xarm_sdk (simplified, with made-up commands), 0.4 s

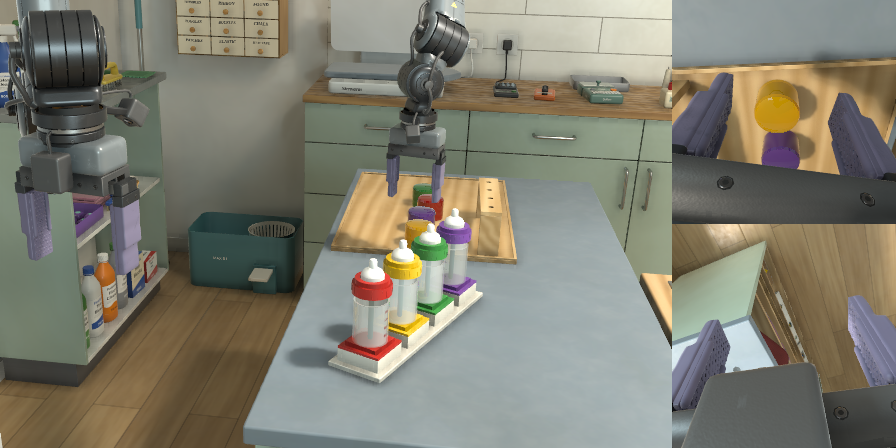R 369 -436 282, 0 0 -100, -94 -35 0, 94. L 272 342 138, 0 0 -100, -96 -29 0, 74. Base. Camera 1056 -884 605, -58 74 -35, 78 63 2
right.set_servo_cartesian([369.2, -436.1, 281.6, 179.8, 0.1, -69.8])
right.set_gripper_position(850)
left.set_servo_cartesian([272.3, 342.1, 138.3, -180.0, -0.1, -73.1])
left.set_gripper_position(669)
base.move(0.0, 0.0, 0.0)

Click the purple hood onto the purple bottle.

right.set_servo_cartesian([369.2, -436.2, 281.8, 179.8, 0.1, -69.8])
left.set_servo_cartesian([232.4, 425.5, 106.6, -180.1, 0.0, -56.2])
base.move(0.0, 0.2, 0.0)
